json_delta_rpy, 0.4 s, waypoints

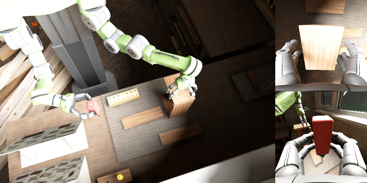R 524 59 1230, 45 88 -17, 89 -46 0, 35, tips 18 -23 145, 18 28 146, -18 28 146, -18 -23 144. L 538 526 1137, 3 0 -100, 1 -100 0, 126, tips 18 71 147, 18 -71 146, -18 -71 147, -18 71 146. Base. Camera 901 188 2208, -37 10 -92, 30 95 -2

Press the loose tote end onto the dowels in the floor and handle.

{"right": {"position": {"x": -0.6, "y": -0.4, "z": 0.5}, "rotation": {"roll": 0.1, "pitch": 0.0, "yaw": 0.0}, "grip": 0.16, "thumb": {"thumb_x": 0.0, "thumb_y": 37.7, "thumb_z": -21.3}, "index": {"index_x": -2.0, "index_y": -54.0, "index_z": -33.0}, "middle": {"middle_x": -2.0, "middle_y": -54.1, "middle_z": -32.0}, "ring": {"ring_x": -2.0, "ring_y": 49.0, "ring_z": -35.0}}, "left": {"position": {"x": -0.5, "y": 0.0, "z": -0.4}, "grip": 0.81, "thumb": {"thumb_x": 0.0, "thumb_y": -12.7, "thumb_z": 0.1}, "index": {"index_x": 0.0, "index_y": 14.3, "index_z": 0.2}, "middle": {"middle_x": 0.0, "middle_y": 13.6, "middle_z": 0.1}, "ring": {"ring_x": 0.0, "ring_y": -14.7, "ring_z": 0.2}}}
